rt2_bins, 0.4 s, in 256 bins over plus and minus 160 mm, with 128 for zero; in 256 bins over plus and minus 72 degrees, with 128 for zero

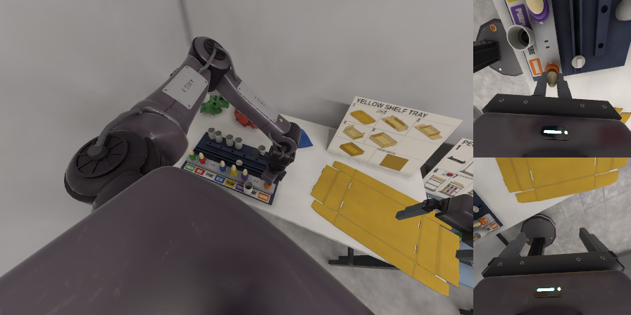R 452 -240 1140, 0 0 -100, 0 -100 0, 110. L 417 147 901, 0 0 -100, 100 8 0, 19. Base. Head 44 57. Camera 106 48 1541, 39 38 -84, 69 -72 0

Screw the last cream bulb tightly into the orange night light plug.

0 128 128 128 128 128 128 0 128 128 128 128 128 66 254 128 128 128 128 128
